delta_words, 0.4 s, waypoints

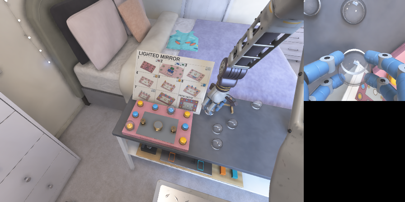R 306 570 431, 0 100 0, -87 1 -50, 27, tips 19 -21 146, 18 22 146, -18 22 146, -18 -22 146. Base. Camera 672, 0 76 64, 100 0 0

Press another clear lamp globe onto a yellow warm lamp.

R left 102 down 8 away 4 ccw 3 close 15t499513495i500480492m500480492r500521492 B500500500
